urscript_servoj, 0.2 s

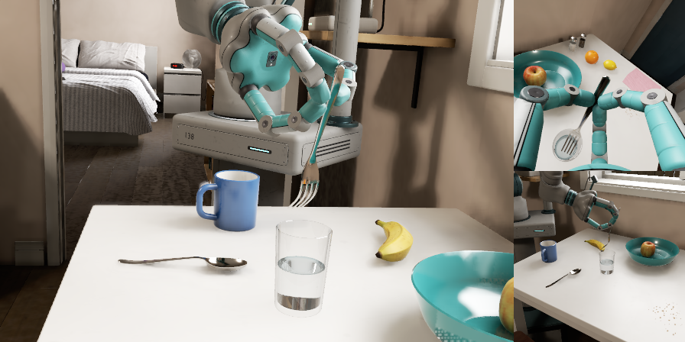R joints -28 -10 49 83 91 41 -14, 493 463 266, 26 88 -40, 93 -34 -15, 4, tips 0 -18 161, 7 4 161, -8 5 161. Camera 1049 768 337, -79 -56 -23, -59 81 6
servoj([-0.4894, -0.1717, 0.8528, 1.4541, 1.5812, 0.7167, -0.2415])
rq_move(249)
set_thumb([0.000, -0.018, 0.161])
set_index([0.007, 0.004, 0.161])
set_middle([-0.008, 0.005, 0.161])

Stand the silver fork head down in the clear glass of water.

servoj([-0.4745, -0.1668, 0.8903, 1.4280, 1.6443, 0.7504, -0.3424])
rq_move(255)
set_thumb([0.000, -0.014, 0.158])
set_index([0.003, 0.002, 0.157])
set_middle([-0.004, 0.003, 0.158])
